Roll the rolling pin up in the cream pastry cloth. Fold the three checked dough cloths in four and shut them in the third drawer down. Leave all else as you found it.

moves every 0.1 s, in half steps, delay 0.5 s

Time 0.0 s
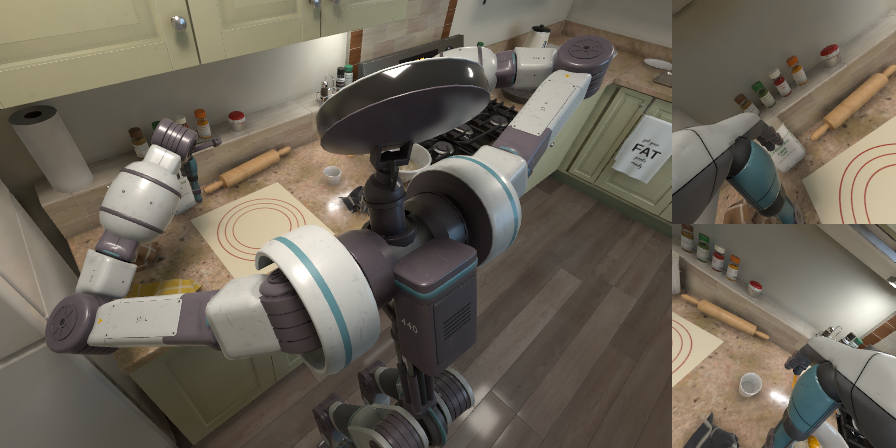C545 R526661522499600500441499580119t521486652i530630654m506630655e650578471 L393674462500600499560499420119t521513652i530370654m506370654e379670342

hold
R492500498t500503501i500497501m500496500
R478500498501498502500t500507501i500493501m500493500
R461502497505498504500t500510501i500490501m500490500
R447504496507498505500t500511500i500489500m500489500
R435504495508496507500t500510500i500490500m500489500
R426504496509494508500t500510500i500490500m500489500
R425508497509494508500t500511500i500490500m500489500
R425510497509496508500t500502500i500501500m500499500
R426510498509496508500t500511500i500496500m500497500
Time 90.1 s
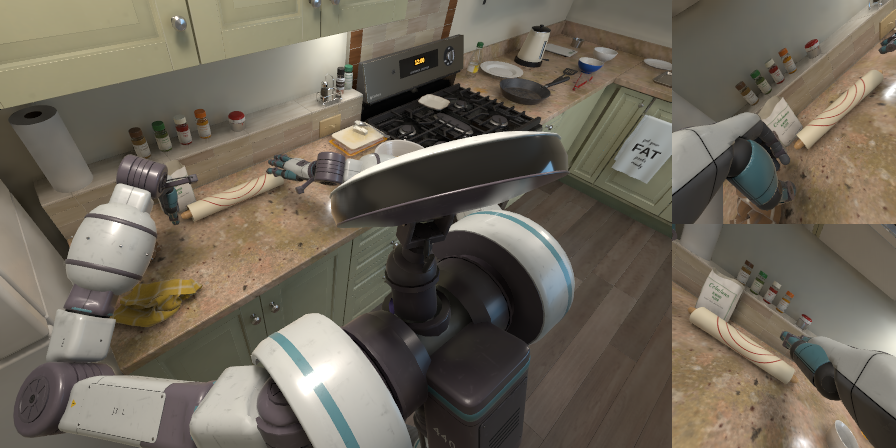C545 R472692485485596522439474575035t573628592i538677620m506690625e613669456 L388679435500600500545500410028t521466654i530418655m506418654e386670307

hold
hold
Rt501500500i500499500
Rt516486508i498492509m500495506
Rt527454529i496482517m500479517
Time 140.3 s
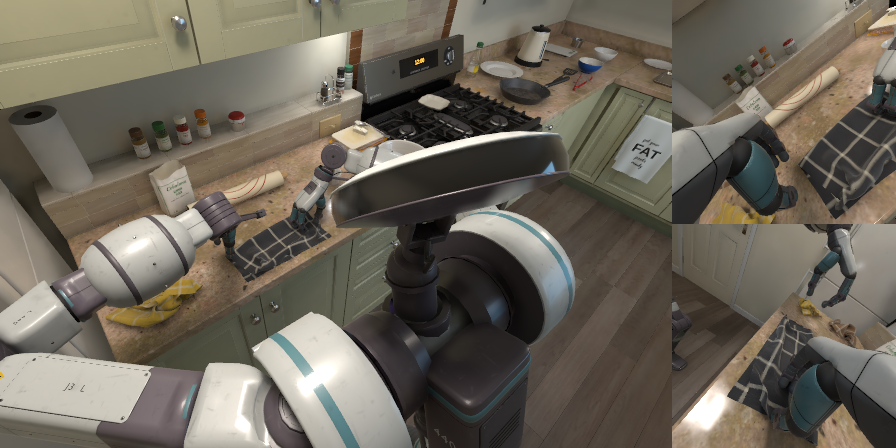C545 R483714466500600500422500438033t521530653i530583655m506584654e608675455 L428689415500600500553500415042t522473653i530411655m506411655e375629298

Rt501505500i500494500m500496501
Ri500494500m500496501
Rt500505500i500494499m500496500
Rt500505500i500493500m500495500
Rt500505500i500494500m500495500
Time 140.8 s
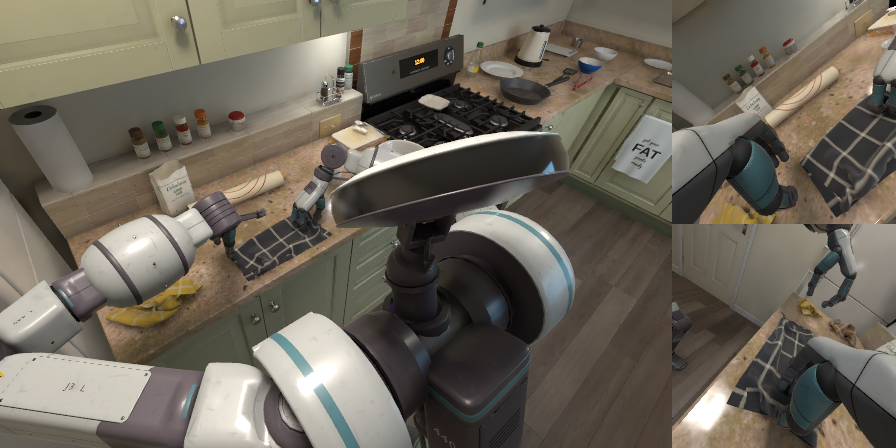C545 R483714466500600500422500438022t521534653i530576655m506578654e608675455 L428689415500600500553500415042t522473653i530411655m506411655e375629298

Rt500505500i500494500m500495500
Rt500506500i500493499m500495500
Rt500507500m500495500
Rt500502500m500495500
R501508502500500500500t500501499m500494500
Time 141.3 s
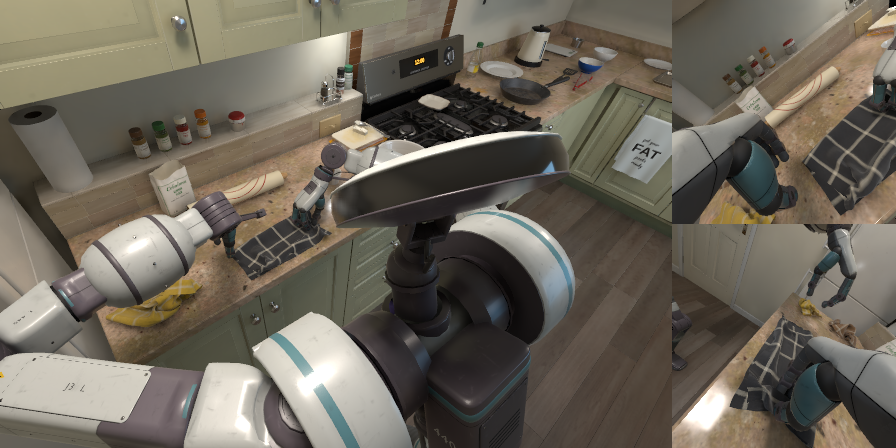C545 R483714466500600500422500438010t521539653i530568655m506572655e608675455 L428689415500600500553500415042t522473653i530411655m506411655e375629298

Rt500506498m500499499
R501508502t502519495i499490496m500496497
Rt503532489i499482492m501493495
Rt505539483i498476488m501489494
R500506500t505537484
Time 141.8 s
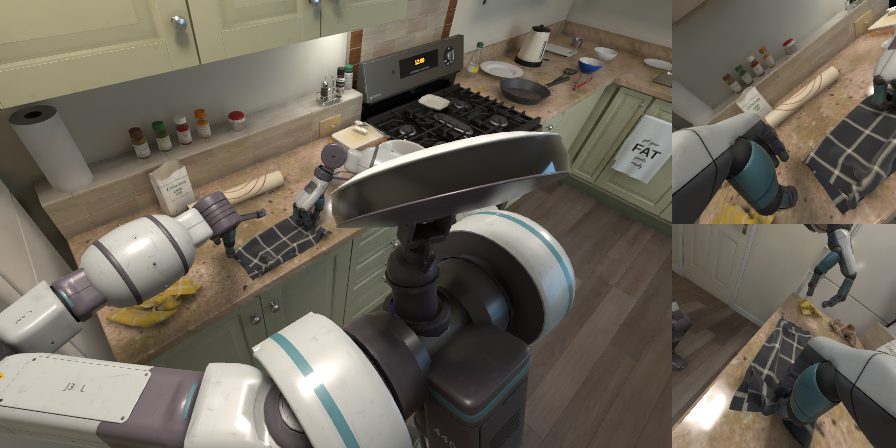C545 R483714466500600501422500438002t521541654i530563655m506566655e608674455 L428689415500600500553500415042t522473653i530411655m506411655e375629298

hold
hold
R500508500
Rt505536484
hold
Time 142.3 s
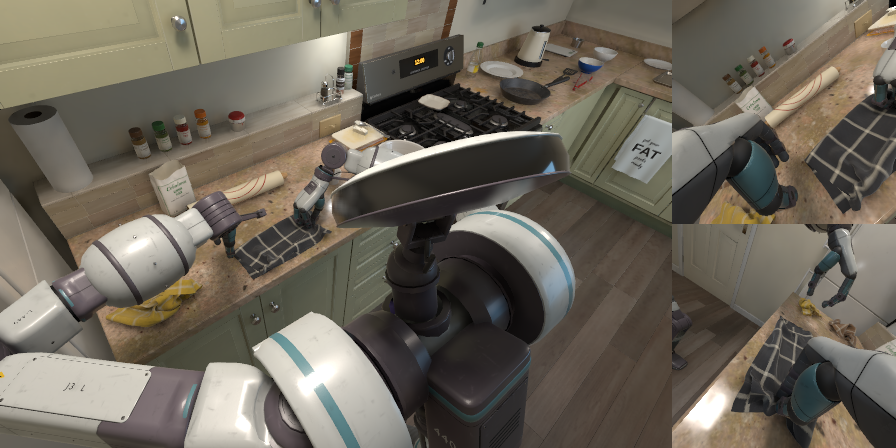C545 R483714467500600501422500438000t520545653i527562654m506562652e608674455 L428689415500600500553500415042t522473653i530411655m506411655e375629298

hold
R502506499
hold
R500508500
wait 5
R502506499
hold
hold
hold
R499498498
R496492498
R495484496
R493474495
R492466493
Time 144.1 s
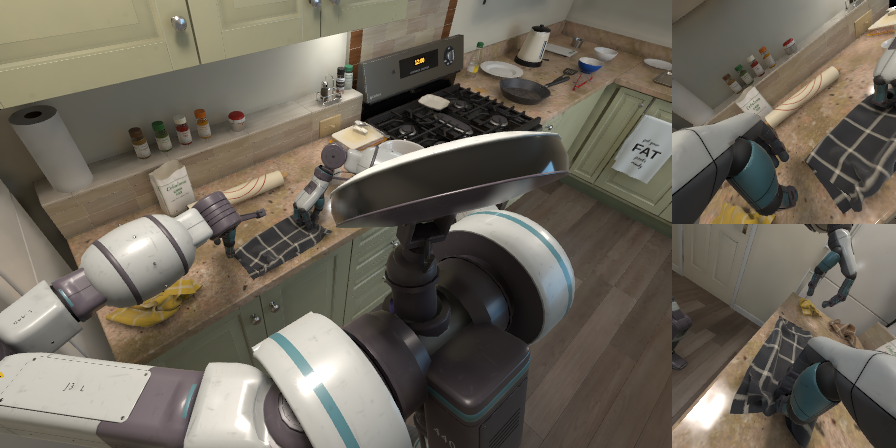C545 R483714466500600501422500438000t521546653i530562655m506560652e608674455 L428689415500600500553500415042t522473653i530411655m506411655e375629298

R492462493
R492462493
R492460493
R491462492497500499500
R491462492
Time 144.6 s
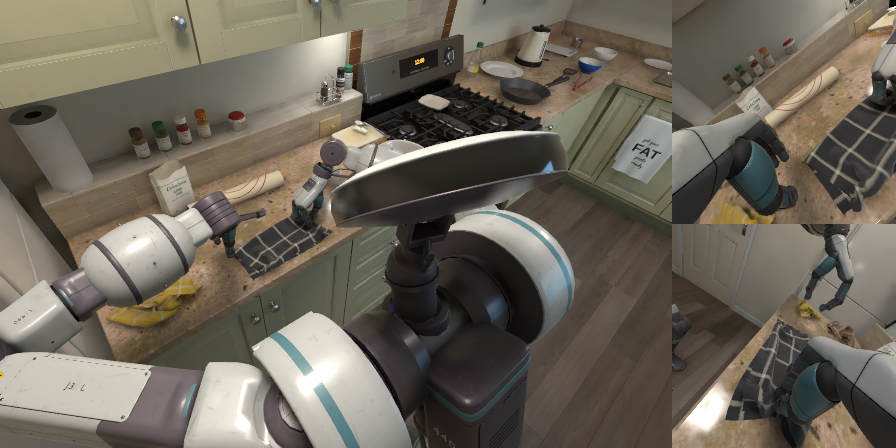C545 R482710466500600501422500438000t521546653i530562655m506560652e607674456 L428689415500600500553500415042t522473653i530411655m506411655e375629298

R492466493
R493468495
R495476496
R496482498
hold
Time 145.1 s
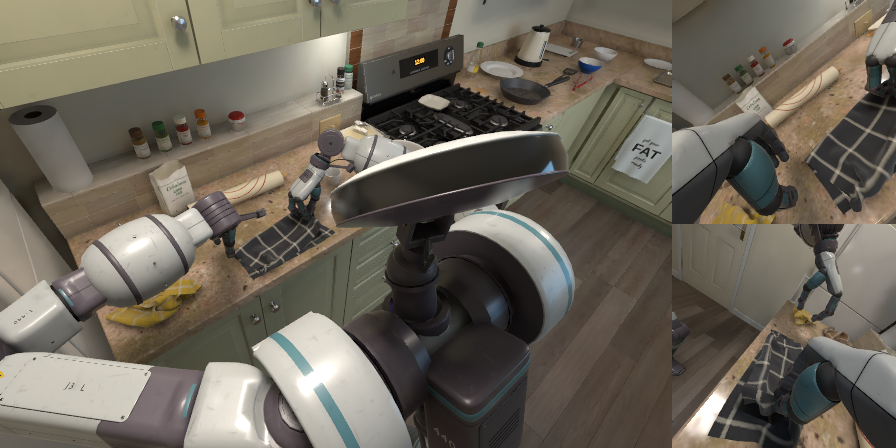C545 R480699463500600500422500438000t521546653i530562655m506560652e604670458 L428689415500600500553500415042t522473653i530411655m506411655e375629298

hold
hold
R500500500
L500500500500502500500t500497500i500502500m500503500
L504502502500506500500t500495500i500505500m500505500
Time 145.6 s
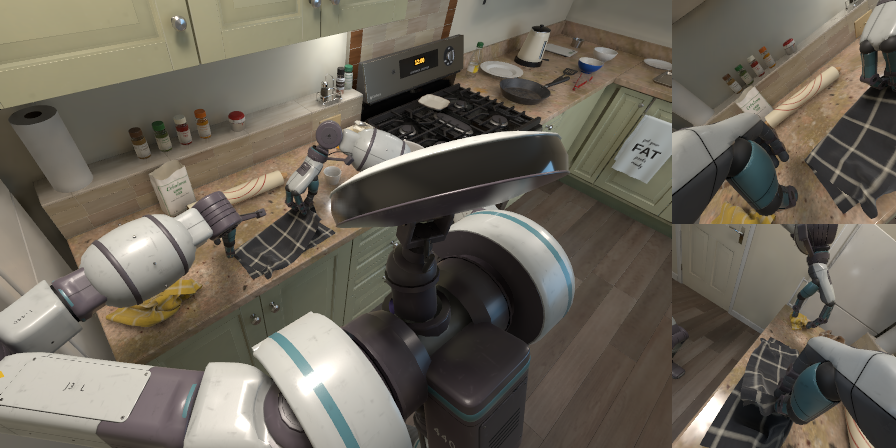C545 R479693462500600500422500438000t521546653i530562655m506560652e602669459 L428689415500600500553500415042t522473653i530411655m506411655e375629298

L506504503500510500500t500495500
L508508507500516500500t500494499i500503499m500502499
L511510507500520500500t500501500i501500500m500501500
L514514508500524500500t500501500i500501500
L515514510499528498500t500493498i500506499m500503499
L515514510499528498500t501484496i500511497m500506498
L513512511502528499500t500500501i500499500m499500500
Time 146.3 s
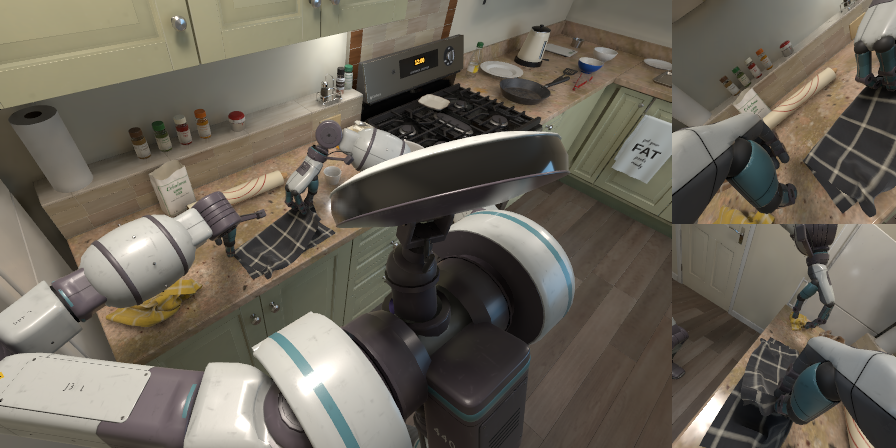C545 R479693462500600500422500438000t521546653i530562655m506560652e602669459 L429690415500600500549500413034t522469653i530415655m506415655e375629297

L515512510502528499500m500498501e501500497
L515512510502528499500i500493502e500496500
L515512510500526500500
L513514511500526500500
L514512513500528500500
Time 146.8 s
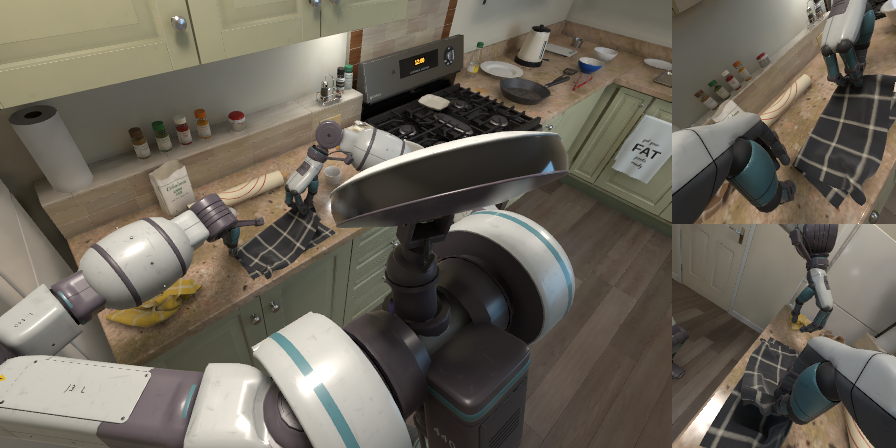C545 R479693462500600500422500438000t521546653i530562655m506560652e602669459 L432693418500600499529499404021t522462651i530421653m506418653e375631297

L515514510499528498500
L515514510501528497500
L515512510502528499500
L515512510500528500500
L515512510500526500500e503494517
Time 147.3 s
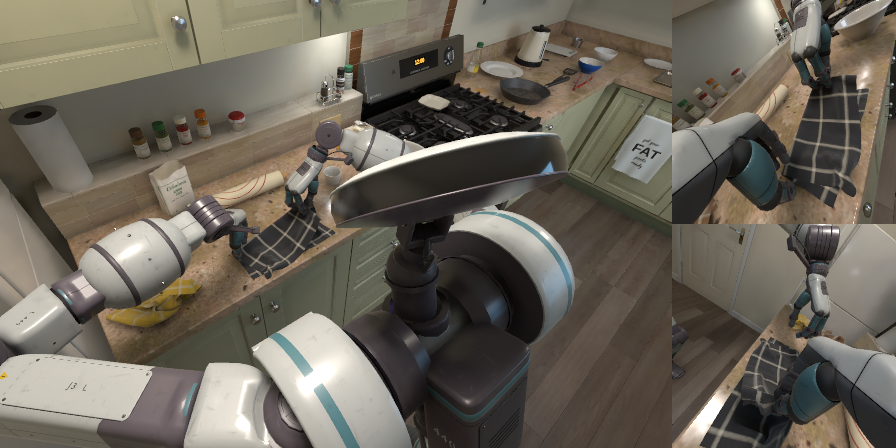C545 R479693462500600500422500438000t521546653i530562655m506560652e602669459 L436696421499600500505500400030t521467654i530416654m506417654e375631298

L516514512500526500500
L514512513500526500500
L514514508499526498500
L511510507499522498500
L510506506500516500500
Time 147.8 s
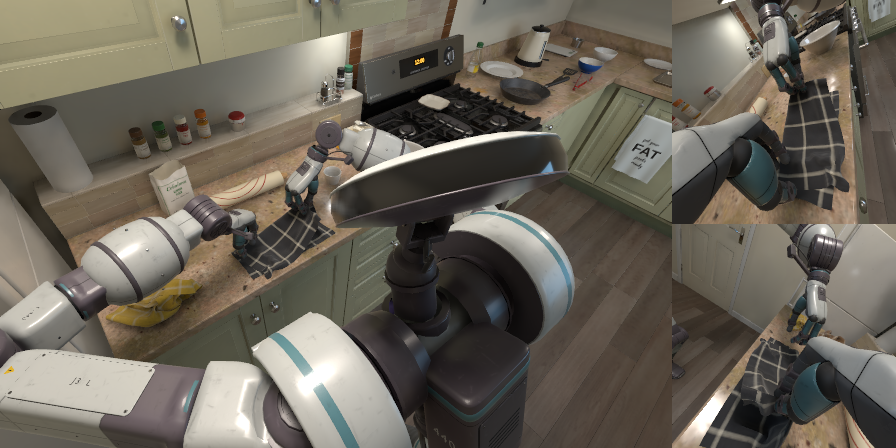C545 R478693462500600500422500438000t521546653i530562655m506560652e602669459 L441700423500600499476499403030t521467654i530416654m506417654e376631301

L507504505500512500500
hold
hold
hold
L500506500
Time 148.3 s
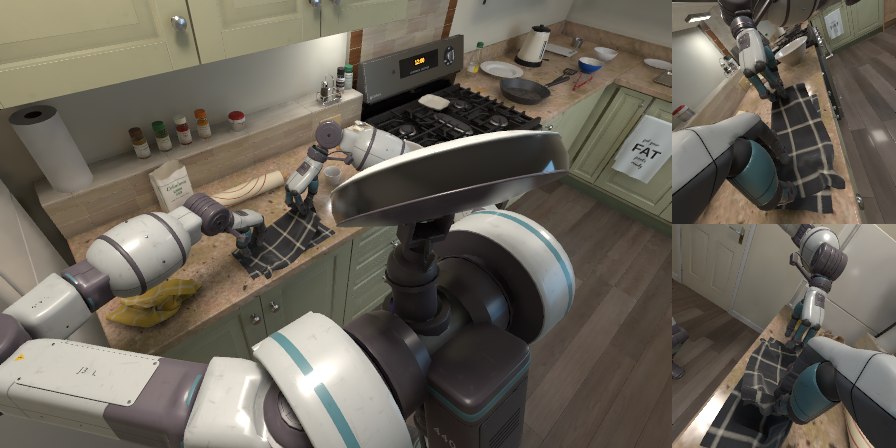C545 R478693462500600500422500438000t521546653i530562655m506560652e602669459 L444703426500600499456499410030t521467654i530416654m506417654e377632306

L501512502500504500500
L504518502500506500500
L504522502500508500500
L505526504500508500500
L505528504500508500500e501508511
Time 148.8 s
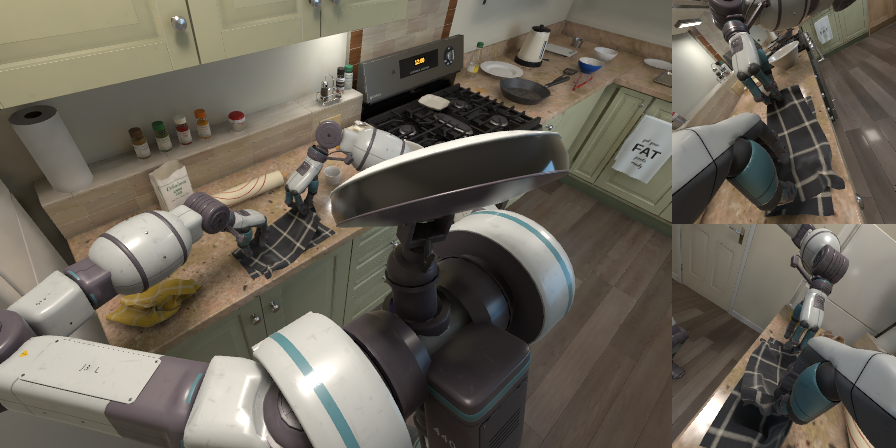C545 R478693462500600500422500438000t521546653i530562655m506560652e602669459 L445703426500600499452499412030t521467654i530416654m506417654e377632306

L505526504500508500500
L505524504500508500500
L504518502500506500500
L503514501500504500500
hold
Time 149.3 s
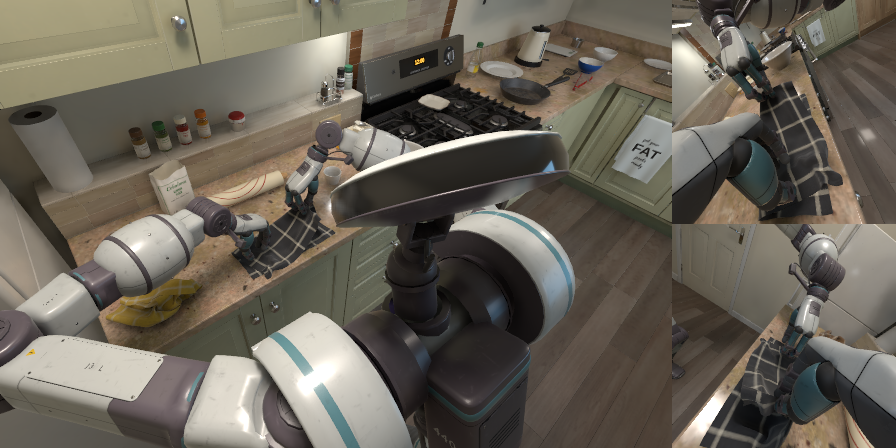C545 R478693462500600500422500438000t521546653i530562655m506560652e602669459 L446709427500600499447499415030t521467654i530416654m506417654e377635309

L501502502500502500500
hold
hold
hold
L501502497
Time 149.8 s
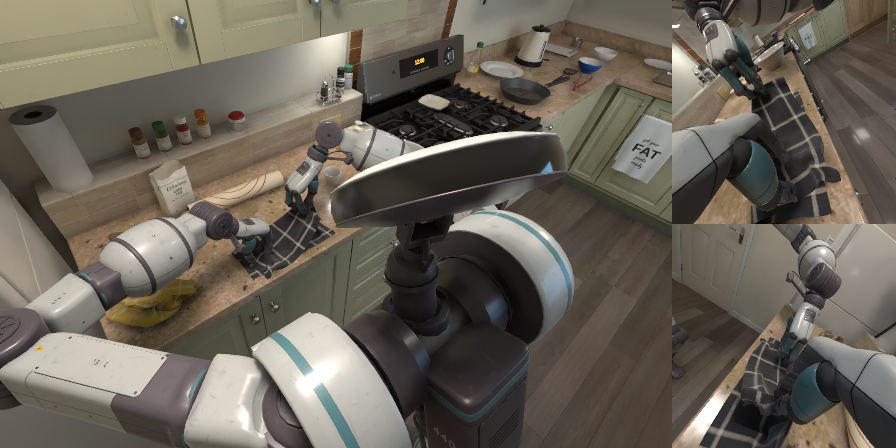C545 R478693462500600500422500438000t521546653i530562655m506560652e602669459 L447714428500600499443499418030t521467654i530416654m506417654e378637310

L499504498
L500506500
L500506500
L500506500
L500504500
L500504500
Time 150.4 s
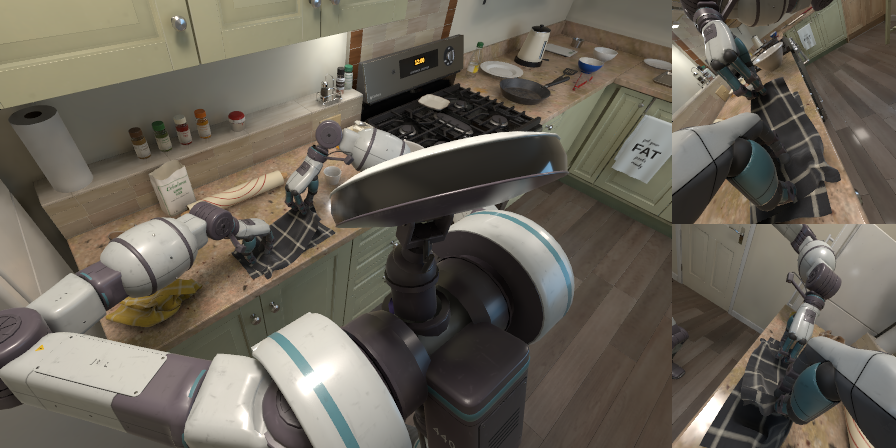C545 R479693462500600500422500438000t521546653i530562655m506560652e602669459 L447714428500600499442499419030t521467654i530416654m506417654e378637310

L500504500
L500504500
hold
Lt500501499
hold
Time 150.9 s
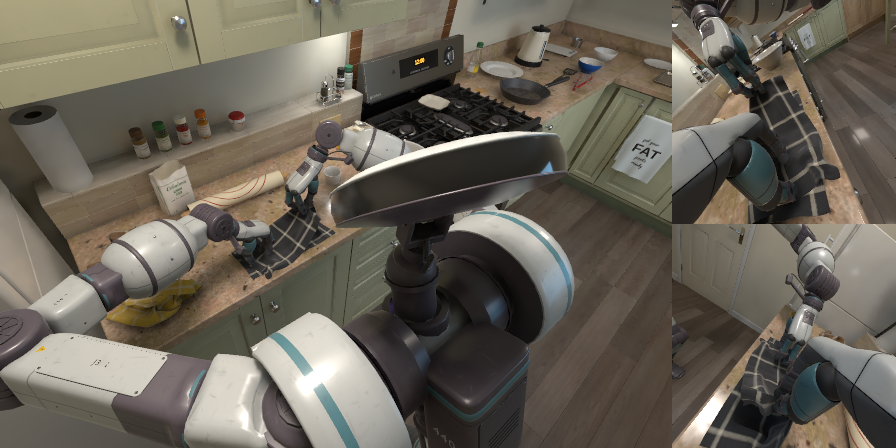C545 R479693462500600500422500438000t521546653i530562655m506560652e602669459 L447715428500600499442499419030t521467654i530416654m506417654e378638310

Lt500497500i500501500m500501500
L500504500i500504500m500505500
hold
Lt500495500i500504500m500505500
Lt500495500i500504500m500505500
Lt500495500i500504500m500505500
Lt500495500i500504500m500505500
Lt500495500i500505500m500505500
Lt500495500i500505500m500505500
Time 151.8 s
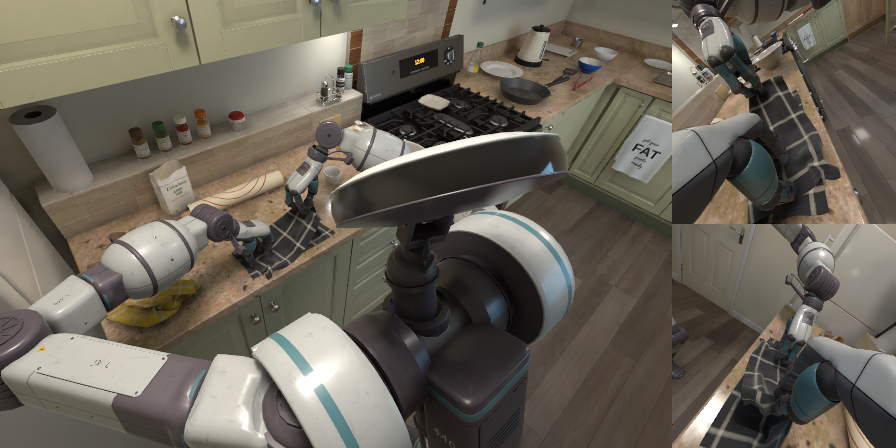C545 R479693462500600500422500438000t521546653i530562655m506560652e602669459 L447715428500600499442499418025t521465653i530420654m506421654e378638311

Lt500494500i500505500m500505500
Lt500494500i500505500m500505500
Lt500494500i500505500m500505500
Lt501494500i500506500m500505500
L500504500t501493500i500506500m500505500
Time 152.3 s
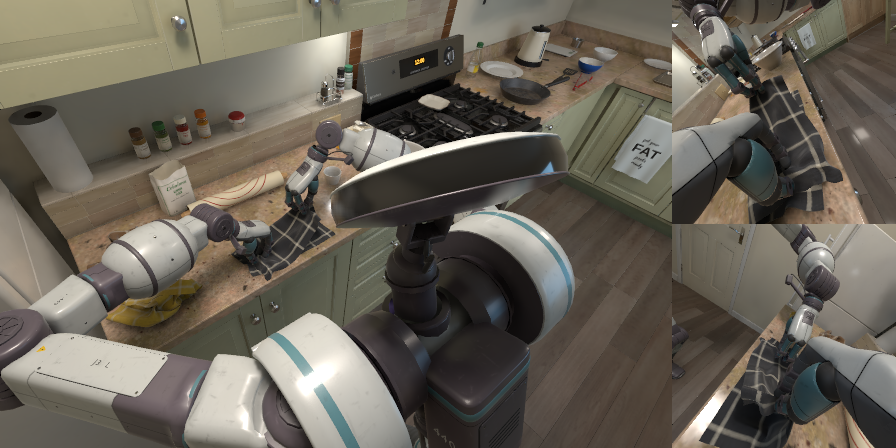C545 R479693462500600500422500438000t521546653i530562655m506560652e602669459 L447715428500600499442499418013t521460654i530424655m506427654e378638311

Lt501494499i500507499m500505499
Lt501496498i500508498
Lt502481494i499511496m500506497
L500504500t503468488i499518492m501509495
Lt505458481i498523488m501512493
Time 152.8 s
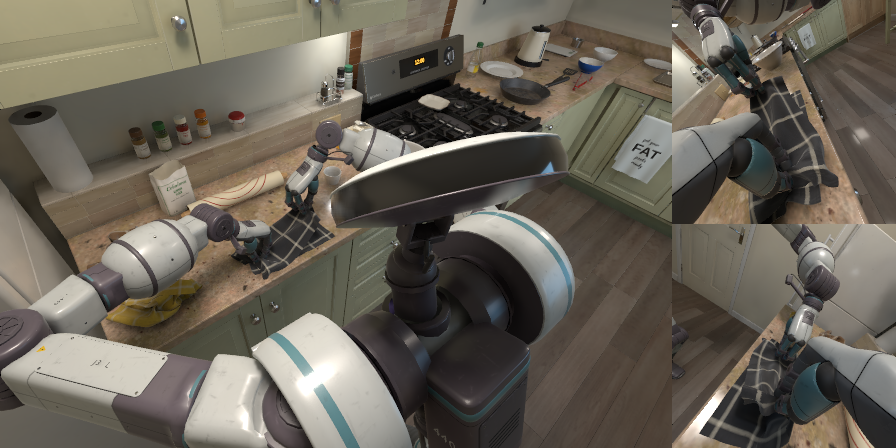C545 R479693462500600500422500438000t521546653i530562655m506560652e602669459 L447715428500600499442499418001t521454654i530431655m506434655e378638311

Lt505460482
hold
L500504500i496524489
hold
hold
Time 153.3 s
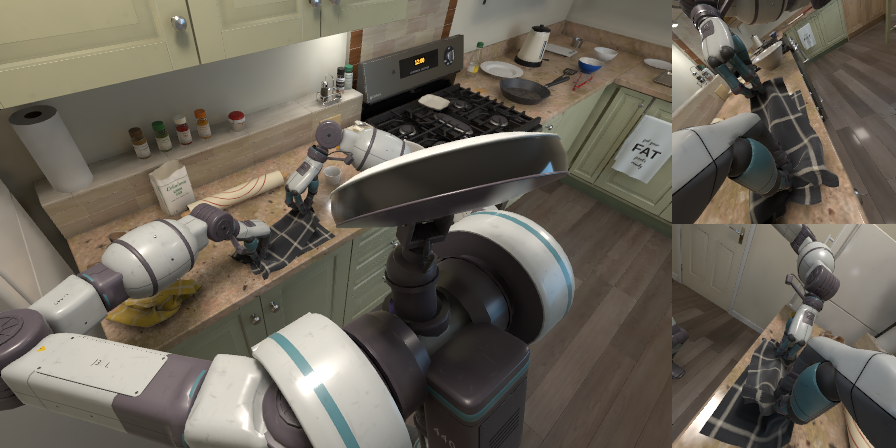C545 R479693462500600500422500438000t521546653i530562655m506560652e602669459 L447715428500600499442499418000t522452654i531435655m506438654e378638311

hold
L500506500
hold
hold
L500504500
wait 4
R500500500
hold
hold
R501500502 L497500499
R502502503 L496494500500502500500
R503502505 L494486501502504499500
R505502504e507492501 L490478503502506499500
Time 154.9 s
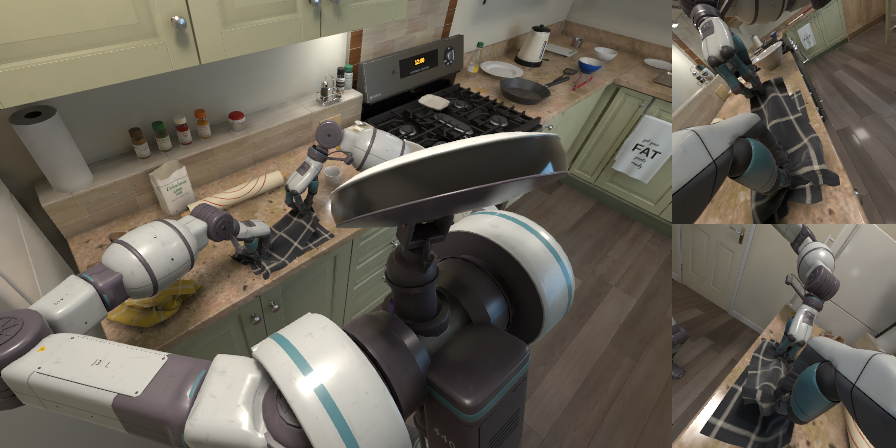C545 R479693462500600500422500438000t521546653i530562655m506560652e602669459 L447715428500600499442499419000t522451654i532435655m505439653e378638311

R506502506 L489474504500508500500
R507504508 L487472505500508500500
R505508509 L487474505499508498500
R504506507 L486474508500508500500
R502504508 L484476509500508500500
R504506507502500499500 L484478509500508500500
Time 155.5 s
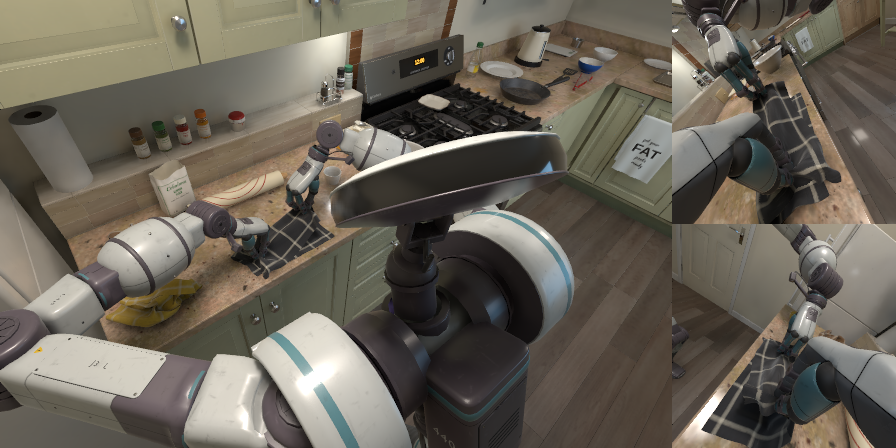C545 R479693463500600500422500438000t521546653i530562655m506560652e603668459 L445711428500600500439500421000t522451654i532435655m506440653e378637310

R502508508 L483478510500508500500
R502508508 L483478510500510500500
R503510510 L480478514500510500500e501490511
R503510510 L480482514498510501500e502490512
R501510511 L480484514498510501500e502494512
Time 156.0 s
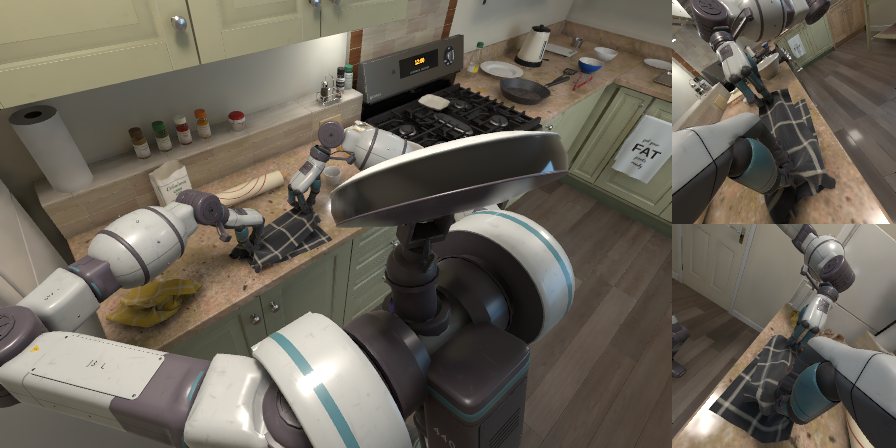C545 R481695465500600500422500438000t521546653i530562655m506560652e603668459 L441704430500600500433501426000t522450654i532435655m505440653e378635310

R500508509 L481486511500508500500e501498511
R501508506 L482490508500506500500
R501506506 L485494506498504501500
L489496501498502501500
hold
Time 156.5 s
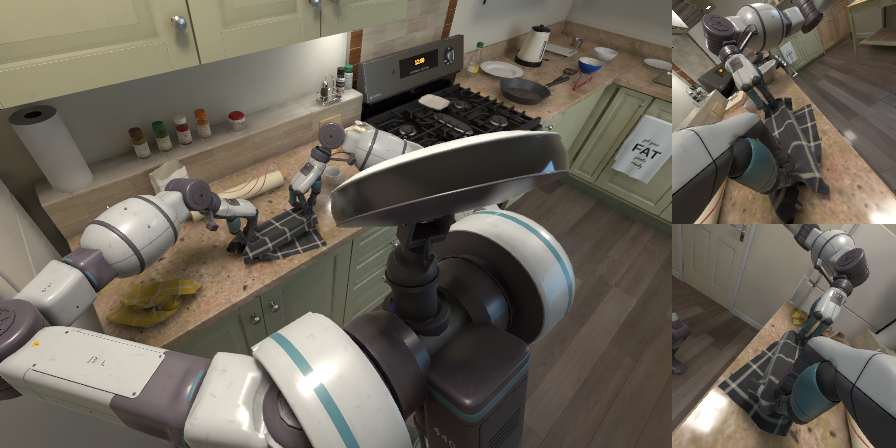C545 R481697468500600500422500437000t521546653i530562655m506560652e603668459 L437699434500600500427501432000t522450654i532434655m505440653e378634313

L496502498
hold
hold
R501500502 L498504497
R496498500 L501508493498498501500
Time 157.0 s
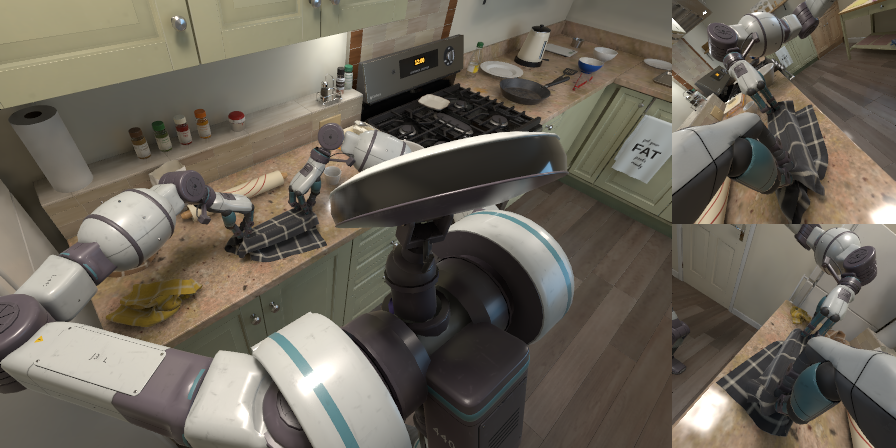C545 R480698468500600500422500437000t521547653i530562655m506561652e603669459 L434697435501600500424501435000t522450654i532434656m505440653e378634314

R489496497 L503514489498494501500
R484496493 L504518486499492503500
R482494492 L506524485499492503500
R480494493 L507526484501492502500
R479494496 L509528483500492500500
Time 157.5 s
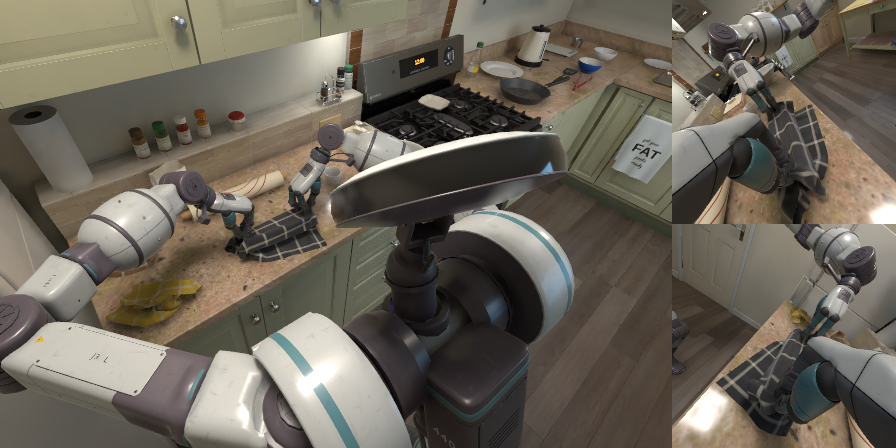C545 R480698468500600500422500438000t521547653i530562655m506561652e603669459 L435698435501600500425501434000t522450654i532434656m505440653e378634314

R479496496 L506528483500492500500
R483494498 L504526486500492500500e497502483
R486496499 L501524486500494500500e498500488
R489496501501500502500 L500518488500496500500
R494500501 L501518490500496500500
